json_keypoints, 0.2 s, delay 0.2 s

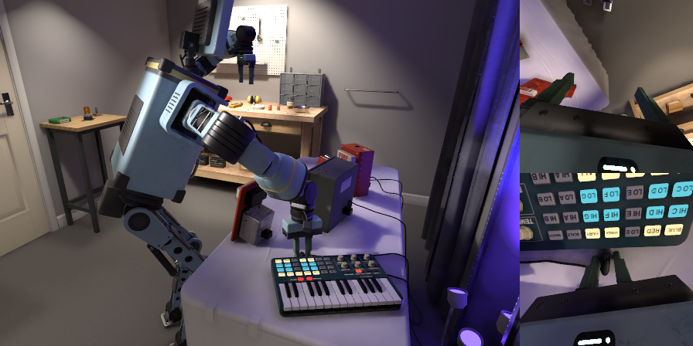R 271 -578 18, -1 -14 -99, -98 19 -2, 25. L 426 188 478, 0 0 -100, 0 100 0, 110. Base. Camera -215 -1237 597, 42 83 -36, 89 -45 1
{"right": {"points": [272.6, -561.3, 137.1, 293.5, -582.8, 18.8, 249.4, -574.1, 17.9]}, "left": {"points": [426.2, 188.4, 597.8, 426.2, 253.1, 477.6, 426.0, 123.1, 478.0]}, "base": [0.0, 0.0, 0.000]}

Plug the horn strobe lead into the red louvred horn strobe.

{"right": {"points": [274.9, -552.5, 147.1, 293.4, -582.3, 30.2, 249.5, -573.2, 29.5]}, "left": {"points": [426.1, 188.4, 597.9, 426.1, 253.1, 477.7, 425.8, 123.1, 478.1]}, "base": [0.2, 0.1, 0.000]}
